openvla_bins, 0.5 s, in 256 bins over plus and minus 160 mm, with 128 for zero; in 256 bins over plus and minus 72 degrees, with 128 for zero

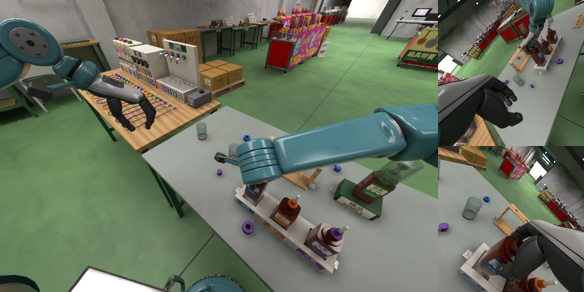R 125 103 454, 0 71 71, 65 -54 54, 50, tips 16 14 124, 24 79 125, 7 79 125. L -227 -59 417, 0 72 70, -92 27 -28, 26, tips 15 -26 125, 23 -67 125, 6 -67 125. Base. Head 12 45. Camera 1343, 0 -71 -70

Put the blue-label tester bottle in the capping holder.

128 132 132 128 128 129 94 128 128 128 128 128 128 128 128 128 128 128 128 128 128 128 68 128 128 128 128 128 128 128 128 128 128 128 128 128 128
